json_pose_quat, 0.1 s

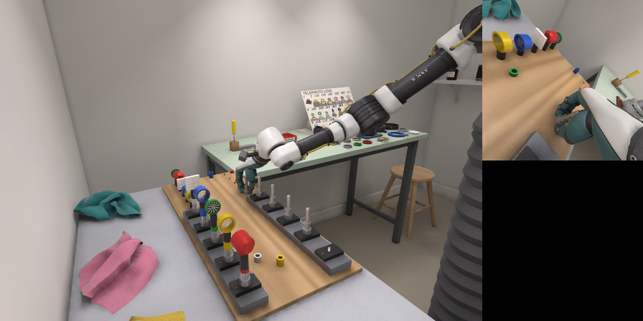R 330 -720 29, 0 0 -100, -8 -100 0, 13, tips 15 32 124, 25 59 126, 7 62 125, -10 40 60, -21 40 54. Base. Camera 979 -102 459, -67 -66 -34, -69 72 -4
{"arm": {"position": [0.330, -0.720, 0.029], "rotation": [0.001, 0.999, -0.040, -0.001], "gripper": 0.013, "thumb": [0.015, 0.032, 0.124], "index": [0.025, 0.059, 0.126], "middle": [0.007, 0.062, 0.125], "ring": [-0.010, 0.040, 0.060], "little": [-0.021, 0.040, 0.054]}, "base": [0.000, 0.000, 0.000]}

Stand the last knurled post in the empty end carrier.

{"arm": {"position": [0.331, -0.721, 0.044], "rotation": [0.001, 1.000, -0.027, -0.002], "gripper": 0.000, "thumb": [0.016, 0.047, 0.120], "index": [0.023, 0.051, 0.123], "middle": [0.006, 0.055, 0.122], "ring": [-0.010, 0.041, 0.058], "little": [-0.021, 0.041, 0.052]}}
